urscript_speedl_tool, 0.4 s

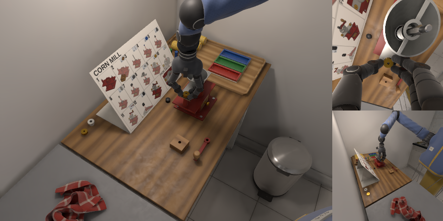R 81 729 698, 3 100 -2, 98 -3 -18, 18, tips 0 -21 176, 15 19 178, -15 19 178. Base. Camera 873, 0 77 64, 100 0 0

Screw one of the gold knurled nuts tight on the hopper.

speedl(in_tool([0.004, 0.000, -0.001, 0.00, -0.05, 1.73]), a=5)
rq_move(255)
set_thumb([0.000, 0.015, -0.007])
set_index([0.000, -0.013, -0.005])
set_middle([0.000, -0.012, -0.005])
set_base([0.000, 0.000, 0.000])
